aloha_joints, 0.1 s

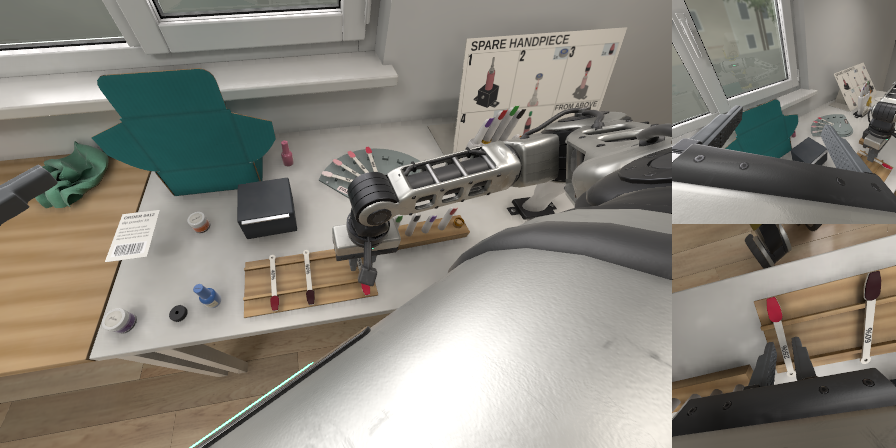R joints 39 60 -76 130 51 -82 -87, 270 -208 30, 0 0 -100, 39 92 0, 23. L joints 14 40 1 132 -94 52 -42, 423 129 380, 54 -84 -7, -79 -48 -38, 110. Torso joints 464. Base. Head -33 56. Camera 100 -38 525, 47 -30 -83, -54 -84 0
[0.250, 0.697, 0.025, 2.312, -1.635, 0.902, -0.733, 1.00, 0.677, 1.042, -1.334, 2.267, 0.888, -1.434, -1.521, 0.21, 0.464, 0.000, 0.000, 0.000, -0.568, 0.978]

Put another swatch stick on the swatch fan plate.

[0.249, 0.697, 0.025, 2.312, -1.634, 0.902, -0.733, 1.00, 0.666, 1.036, -1.341, 2.254, 0.871, -1.421, -1.521, 0.21, 0.465, 0.000, 0.000, 0.000, -0.567, 0.977]
